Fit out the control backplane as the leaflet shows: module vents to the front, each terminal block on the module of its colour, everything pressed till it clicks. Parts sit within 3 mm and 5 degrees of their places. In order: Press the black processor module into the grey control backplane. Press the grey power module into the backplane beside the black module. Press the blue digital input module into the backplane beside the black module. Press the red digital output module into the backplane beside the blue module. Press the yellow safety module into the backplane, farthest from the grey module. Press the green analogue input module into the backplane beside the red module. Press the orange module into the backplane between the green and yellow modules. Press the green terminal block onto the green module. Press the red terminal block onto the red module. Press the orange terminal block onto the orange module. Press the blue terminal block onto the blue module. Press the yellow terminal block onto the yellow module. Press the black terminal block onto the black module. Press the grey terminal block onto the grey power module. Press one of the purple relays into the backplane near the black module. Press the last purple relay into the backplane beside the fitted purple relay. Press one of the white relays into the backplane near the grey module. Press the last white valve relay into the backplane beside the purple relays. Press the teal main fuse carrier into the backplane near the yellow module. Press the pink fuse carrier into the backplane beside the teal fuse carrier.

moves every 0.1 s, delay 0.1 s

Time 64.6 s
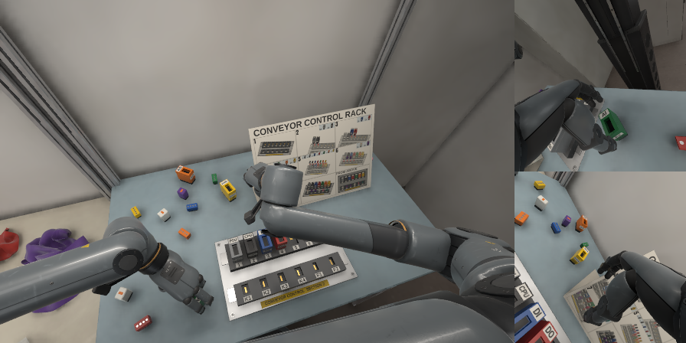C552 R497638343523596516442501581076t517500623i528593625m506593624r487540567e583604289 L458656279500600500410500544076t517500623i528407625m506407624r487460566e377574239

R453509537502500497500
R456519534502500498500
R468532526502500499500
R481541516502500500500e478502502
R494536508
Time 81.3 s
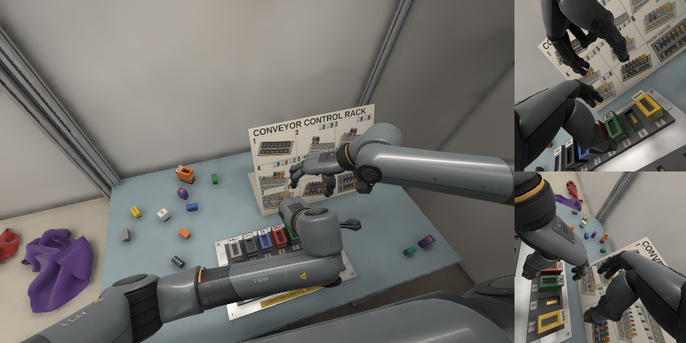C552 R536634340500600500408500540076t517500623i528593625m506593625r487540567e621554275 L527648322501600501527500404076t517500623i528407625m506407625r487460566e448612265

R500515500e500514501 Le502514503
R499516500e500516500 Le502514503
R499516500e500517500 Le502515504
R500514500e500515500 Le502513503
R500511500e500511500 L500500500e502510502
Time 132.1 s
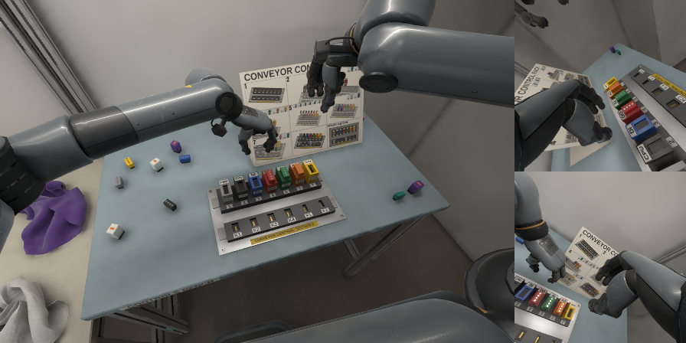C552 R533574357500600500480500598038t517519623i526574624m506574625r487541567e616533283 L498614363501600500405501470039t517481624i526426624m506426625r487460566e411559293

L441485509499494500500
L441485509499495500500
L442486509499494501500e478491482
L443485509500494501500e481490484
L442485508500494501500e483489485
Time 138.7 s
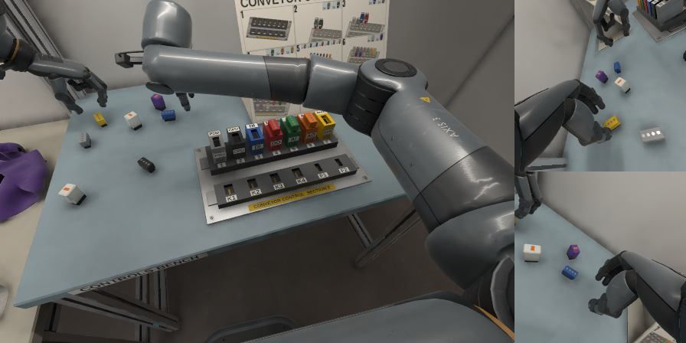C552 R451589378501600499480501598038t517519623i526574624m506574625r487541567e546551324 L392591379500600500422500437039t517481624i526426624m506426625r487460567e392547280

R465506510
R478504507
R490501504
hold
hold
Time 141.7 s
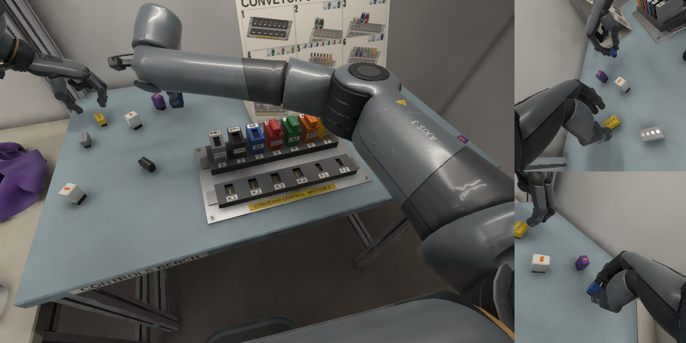C552 R447590382501600501466500594011t517532623i525560624m506558625r487541559e537551323 L392591379500600500422500437039t517481624i526426624m506426625r487460567e393547280

R540486480500470500500
R537490477500469500500r500501499 L499500499
R534491476500470500500
R533492475499470499500
R532494475499470499500
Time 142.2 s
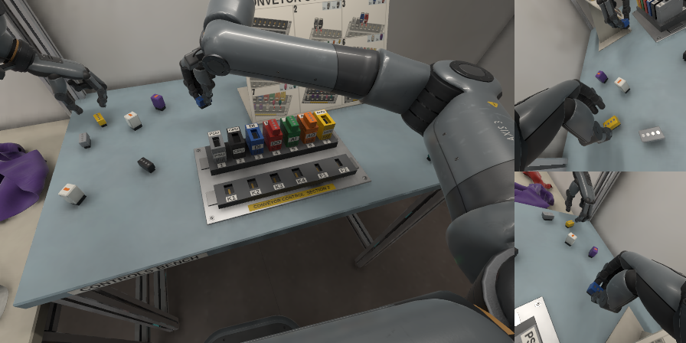C552 R467583371500600502422498562011t517532623i525560624m506558625r487542557e569551323 L392591379500600500422500437039t517481624i526426624m506426625r487460567e392547280

R531494474499470500500
R530494474499469500500
R530494475499469500500
R531494474499470500500
R531494474499470499500e517498490
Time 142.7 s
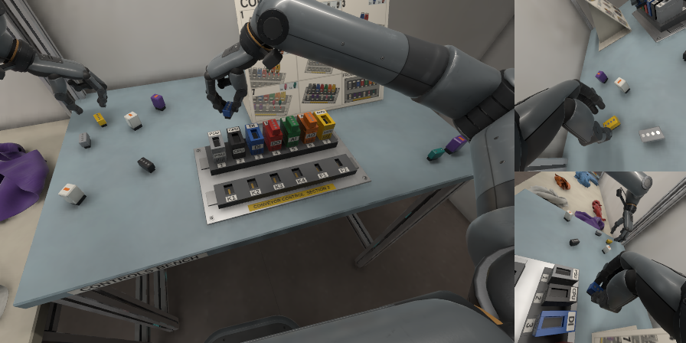C552 R486579356498600502400498505011t517532623i525560624m506558625r486542557e588550315 L392591379500600500422500437039t517481624i526426624m506426625r487460567e392547280

R529497476499472499500e513499492
R525500479499475500500e510500493 Le500499501
R517505485498482500500m500475485r500501499
R510509492499489499500
R504509496499495499500
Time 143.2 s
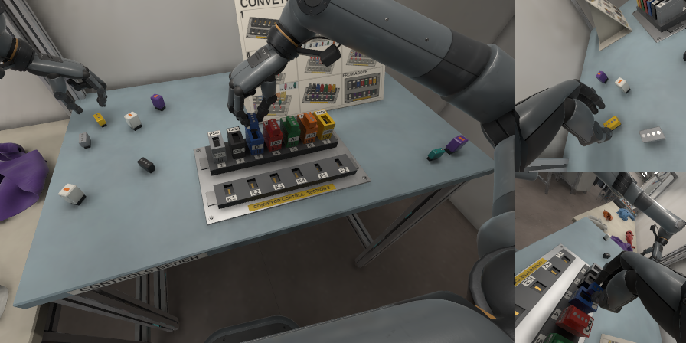C552 R497581346498600501406498466011t517532623i525560624m506558625r486543556e594551311 L392591379500600500422500437039t517481624i526426624m506426625r487460567e392547280

hold
hold
hold
hold
hold
R501503500500499501500 L500506500t500494500i500504500m500505500
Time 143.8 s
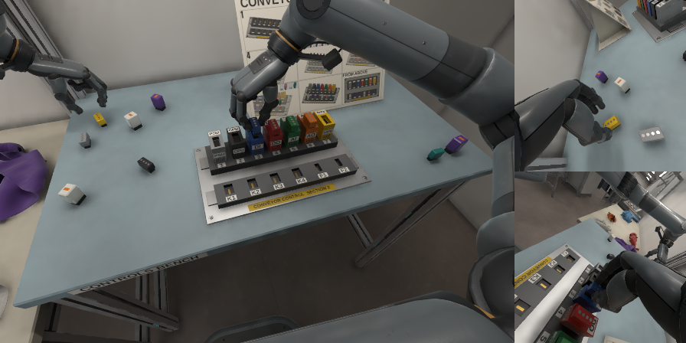C552 R497581346498600500406498465011t517532623i525560624m506558625r486543556e594551311 L392591379500600500422500437039t517481624i526426624m506426625r487460567e392547280

R501505500501499501500 L500513500
R501505500501499501500 L501518500t500495500i500504500m500506500
R500505500 L501519501t500495500i500504500m500506500
R500504500 L501516500t500496500i500504500m500506500
R500504500t507542478i498479491m500474484 L501510500501499499500t500496500i500504500m500506500
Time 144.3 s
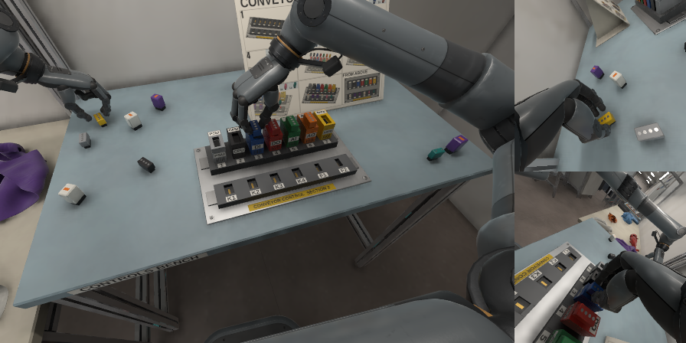C552 R498584346497600501407497464011t517532623i525560624m506558625r486543556e594552311 L392598379500600500422500437024t517474624i525432624m506434625r487460567e392550280

L500505500t500495500i500504500m500506500
L500501500500500500500t500495500i500504500m500506500
Lt500500499i500504500m500501500
Lt500500499i500505500m500500499
Lt500497499i500500499m500503499
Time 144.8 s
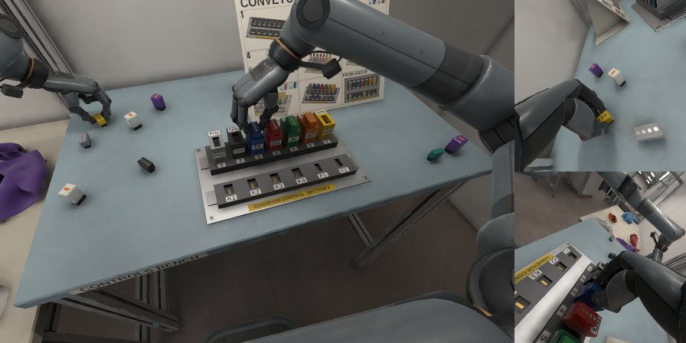C552 R498584346496600501407497464011t517532623i525560624m506558625r486543556e594553311 L392600379501600500422501437016t517471624i525438625m506439625r487460567e392551280

Lt502480495i500506498m500511496r500500498
Lt504464485i499514494m500518491r500500497
Lt506456476i498521491m500522487r500500497
Lt506458477i498522491m500523487r500500497
Lr500500497
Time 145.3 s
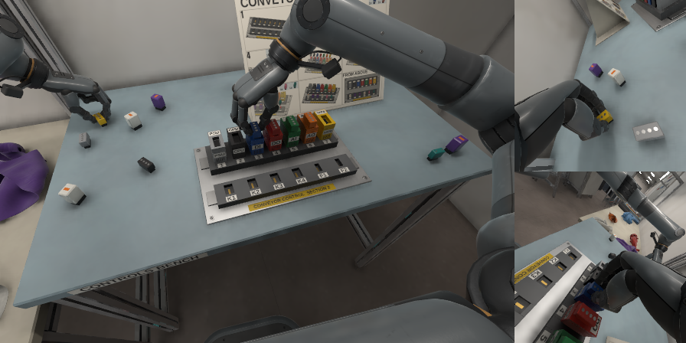C552 R498584346497600501407497464011t517532623i525560624m506558625r486543556e594553311 L392600379501600500422501437011t517467623i525438624m506440625r487460563e392551280

Lr500500497
R501503500 L500496500r500500497
R501505499 L500492500
R501507499 L500489500r500499497
R501508499 L501488500
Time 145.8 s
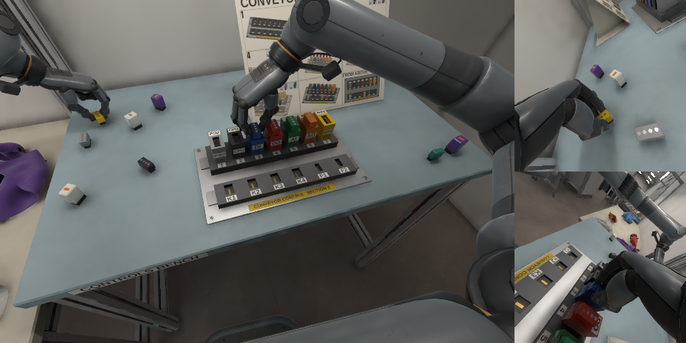C552 R498585346496600501407497464011t517531623i525560624m506558625r486543556e595553310 L392598379501600500422501437011t517467623i525438624m506440625r487460559e392551280

R501511499 L500489500
R501513499 L500493501r500499499
Rt506543477i498479490m500477487 L500497501
hold
hold
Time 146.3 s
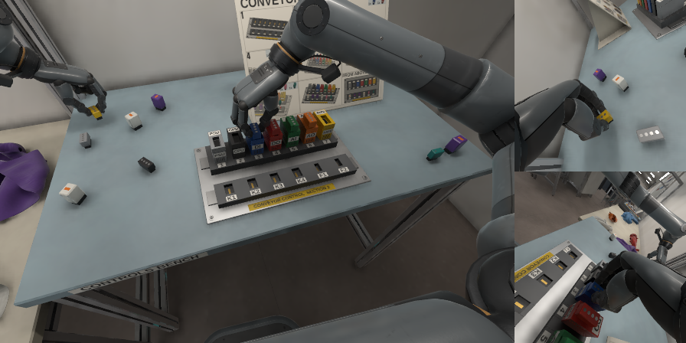C552 R498586347496600502407497464011t516531623i525560624m506558625r486543556e595554311 L392594379501600501422501437011t517467623i525438624m506440625r487458557e392549281

hold
R501512499
L500501502
L501501503
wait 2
Lt507459478m500524486r500499499
hold
R501509500t503524491i499489496m500488494 L500495501
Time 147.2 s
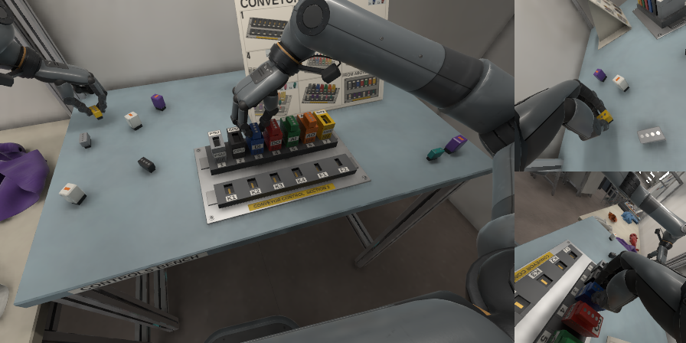C552 R497586347496600503407497464011t516531623i525560624m506558625r486543556e595554311 L392594379501600501422501437011t517467623i525438624m506440625r486457556e392549281

R501503500t499500500i500499500m500499500 L500485501
R500499500t500499500i500501500m500501500 L505472501
R498498499t500499500i500501500m500501500 L513459499500501500500
R499493499t500499500i500502500m500502500 L526456497500503500500e497480495
R501485500t500499500i500503500m500502500 L542465494500504500500e495485493
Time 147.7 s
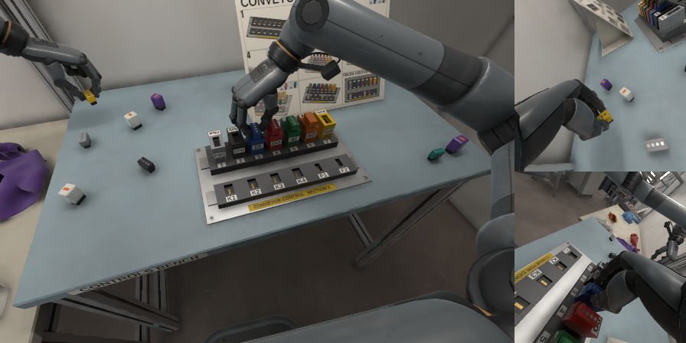C552 R497585346497600501407497464017t517528624i525562624m506560625r486543556e594554310 L396580379501600501422501438011t517467623i525438624m506440625r486457556e392545280

R511482506t500494499i501508500m500509499r500498504 L553480493500505500500e495493493
R528485515t500491499i501512500m500513499r500499505 L558493493500505499500e496500495
R541489524t500493500i501509500r500499505 L561497494501506499500e498500497
R549496527499500499500r500499505 L563501492500506499500e502501502
R551497527r500499505 L562500492500506499500
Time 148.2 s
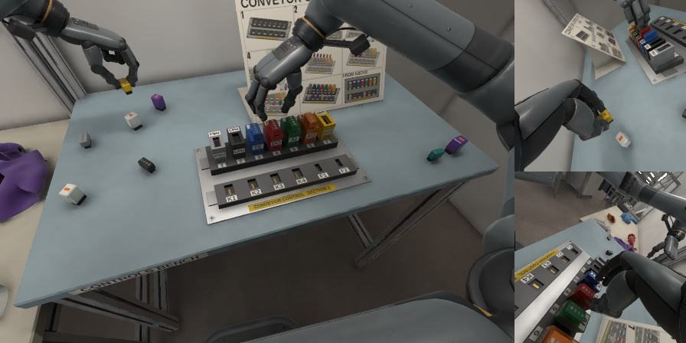C552 R510578354496600501407497464037t517520623i526574624m506573624r487542561e598550308 L426573375501600501416501446011t517467623i525438624m506440625r486457556e390541277

R552497526r500499504e510494492 L562500492500506499500
R553498523500500499500e510492493 L561500492501506499500
R555498519500500498500e509495493 L562500492501506499500
R556498515r500500501e508495492 L561499492500506499500
R557498512e509494490 L561499493500505499500
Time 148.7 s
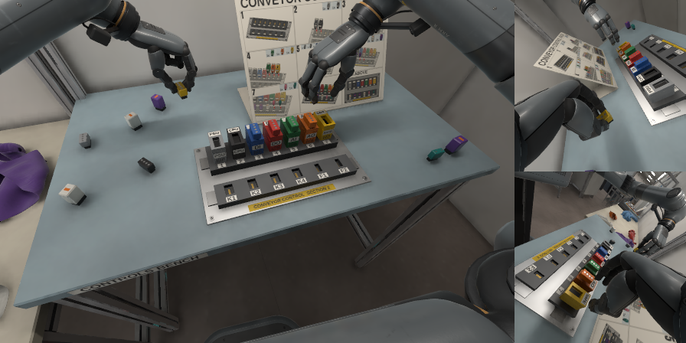C552 R539576367498600500407498464038t517519624i526574624m506574624r487540566e603548304 L460573370502600501410502456011t517467623i525438624m506440625r486457556e395541282

R558497509e509495490 L561500493500505499500
R558497506500500498500e507495492 L562499492501506499500
R558499503e506494494 L561500492501506500500
R558498501 L561500493501506500500
R555497500499499499500 L561499493501506499500
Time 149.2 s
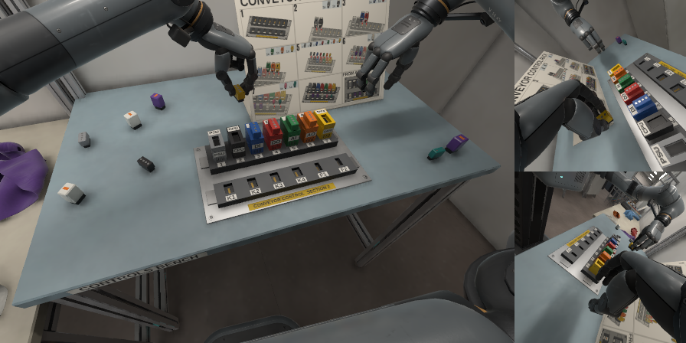C552 R571575371499600501407499464038t517519624i526574624m506574624r487541567e607545298 L494572366502600501406502465011t517467623i525438624m506440625r486457556e408540293

R550499498 L561501492500506499500
R539499498 L561500492500505499500e540496513
R527499499 L561500492501505499500e543496511
R516499499 L557504492501505499500e544499509
L552510493501505499500e541501505
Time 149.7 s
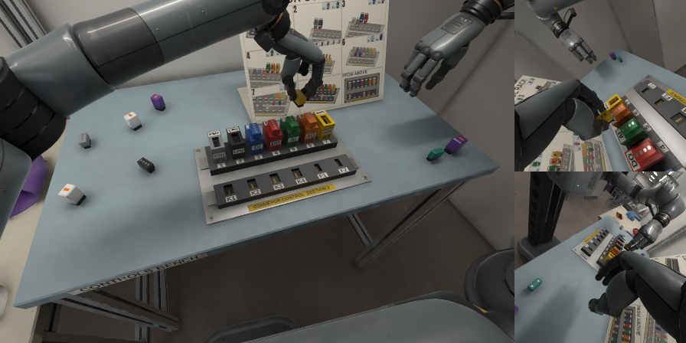C552 R593574370499600500407499463038t517519624i526574624m506574624r487541567e608543297 L527573362503600501403503476011t517467623i525438624m506440625r486457556e430539301

R500499500500500499500 L538514496501504499500e530505502
L519517498
L506514499t507460479m500525485
R498500500 L500506500
hold
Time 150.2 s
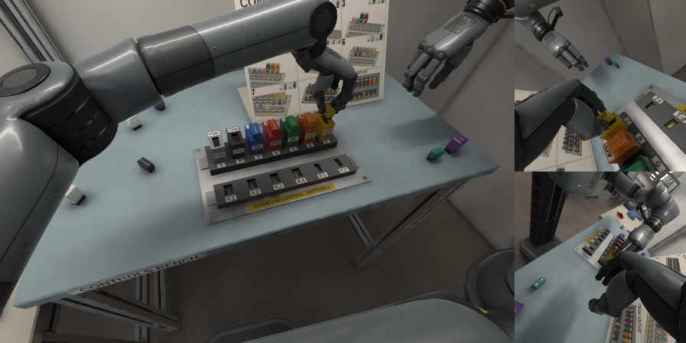C552 R594574370500600500407500463038t517519624i526574624m506574624r487541567e608543297 L541580360503600502402504480011t517467623i525438624m506440625r486457556e444541303

L500500500
hold
L500501499
L501502499
L501502499500501499500
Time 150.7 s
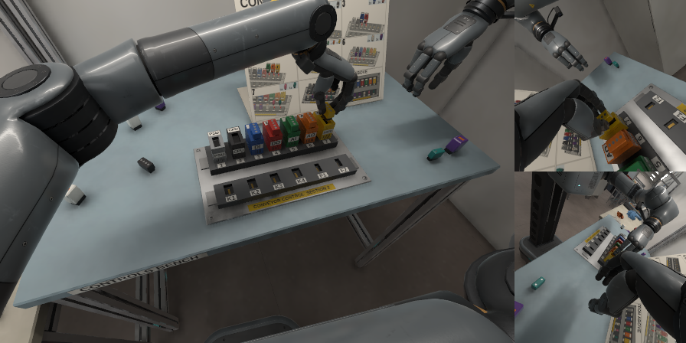C552 R594574370500600500407500463038t517519624i526574624m506574624r487541567e608543298 L541581360504600502402504480011t517467623i525438624m506441625r486457556e444542303

L501502499
L500503500
L500504500
L500504500
L500504499
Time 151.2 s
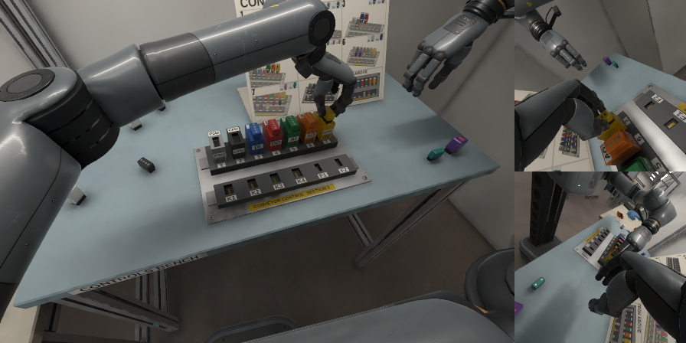C552 R594574370500600500407500463038t517519624i526574624m506574624r487541567e608543298 L542582360505600502402505481011t517467623i525438624m506441625r486457556e444543303

L500504500
hold
hold
hold
L499503500
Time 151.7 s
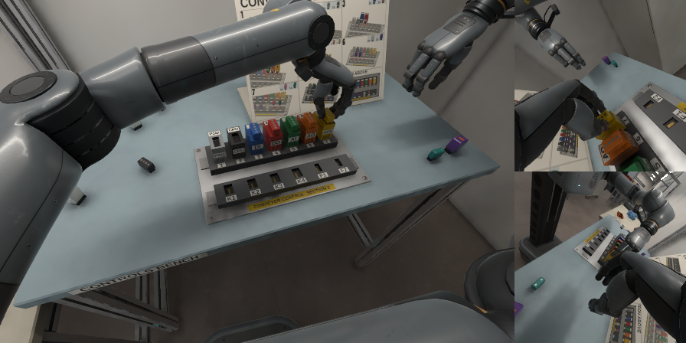C552 R594574370500600500407500463038t517519624i526574624m506574624r487541567e608543298 L542584360504600502402505481011t517467623i525438624m506441625r486457556e444544303

L499506499
R500500500 L500507499
L500509499499500501500
L499511499
L499513499
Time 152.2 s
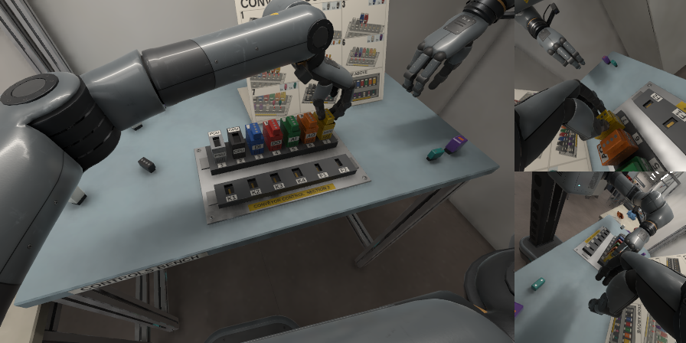C552 R594574370500600500407500463038t517519624i526574624m506574624r487541567e608543298 L542585360505600502402505481011t517467623i525438624m506441625r486457556e444544303

L499513500
Lt506458477i498521491m500522488
hold
hold
L500506500t503477491i499511496m500512494
L500501501t501500500i500501500m500501500
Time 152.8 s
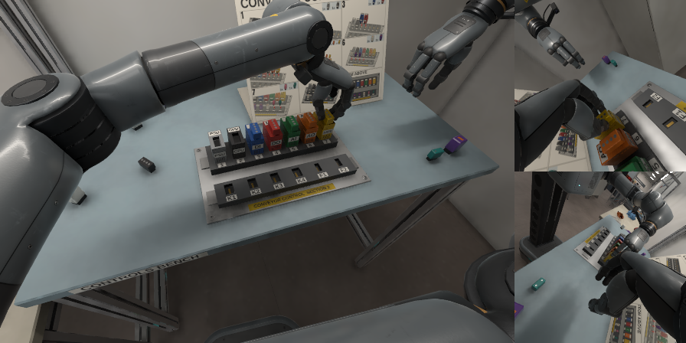C552 R594574370500600500407500463038t517519624i526574624m506574624r487541567e608543298 L542585360505600502402505481011t517467623i525438624m506441625r486457556e444545303

L501499501t500501500i500499500m500499500
L502496500t500501500i500499500m500499500
L499488499500499500500t500501500i500498500m500498500
L493481498500496500500i500497500m500498500
L474482495500489500500t500507500i501492500m500491500r500501504e466484497
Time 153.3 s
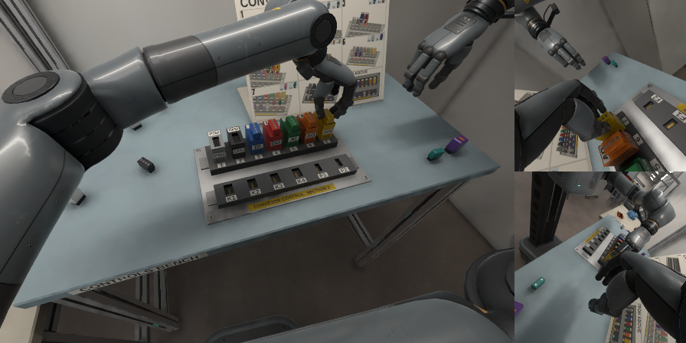C552 R594574370500600500407500463038t517519624i526574624m506574624r487541567e608543298 L542582360504600501402504480017t517471624i525436624m506438625r486457556e445543303

L455488490500482501500t500511500i501489500m500488500r500503506
L442494487500478501500t500509500i501492500r500502507
L439498486499476500500i500497500r500501506
L439499486499475500500r500500504e443489474
L440499486499475501500r500500503e449487470
